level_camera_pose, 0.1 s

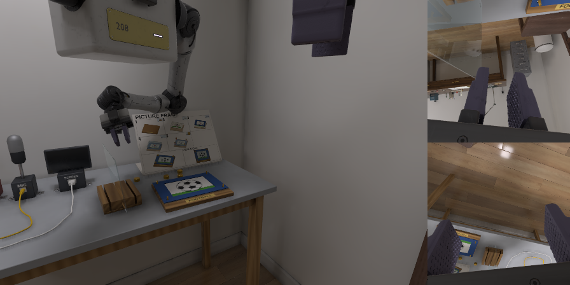R 114 -47 249, 0 100 0, -53 0 -85, 94. L -313 177 740, 37 76 -53, 92 -23 30, 24. Base. Camera 398, 0 25 97, 100 0 0
R528488312500600500447500415094 L422544435537576447592477530024 B500500500

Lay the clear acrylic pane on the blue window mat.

L414541431537582456587486547024
